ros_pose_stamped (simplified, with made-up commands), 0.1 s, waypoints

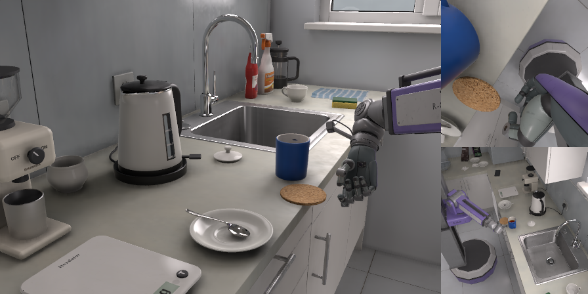R 378 -158 12, 9 99 -9, -12 -8 -99, 5, tips 17 30 104, 18 65 105, 6 36 87, -8 31 79, -18 32 71. Camera 209 697 407, 45 -83 -33, -88 -48 0
pose: {position: {x: 0.3784, y: -0.1582, z: 0.0118}, orientation: {x: -0.733, y: 0.076, z: 0.006, w: 0.676}}
gripper: {position: 0.0054}
thumb: {thumb_x: 0.0173, thumb_y: 0.0303, thumb_z: 0.1041}
index: {index_x: 0.0179, index_y: 0.0653, index_z: 0.1050}
middle: {middle_x: 0.0061, middle_y: 0.0361, middle_z: 0.0871}
ring: {ring_x: -0.0085, ring_y: 0.0312, ring_z: 0.0785}
little: {little_x: -0.0184, little_y: 0.0324, little_z: 0.0706}

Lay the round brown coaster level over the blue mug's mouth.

pose: {position: {x: 0.3956, y: -0.1421, z: 0.0042}, orientation: {x: -0.708, y: 0.085, z: -0.016, w: 0.700}}
gripper: {position: 0.0053}
thumb: {thumb_x: 0.0174, thumb_y: 0.0302, thumb_z: 0.1041}
index: {index_x: 0.0178, index_y: 0.0654, index_z: 0.1047}
middle: {middle_x: 0.0061, middle_y: 0.0366, middle_z: 0.0869}
ring: {ring_x: -0.0090, ring_y: 0.0312, ring_z: 0.0780}
little: {little_x: -0.0174, little_y: 0.0320, little_z: 0.0708}
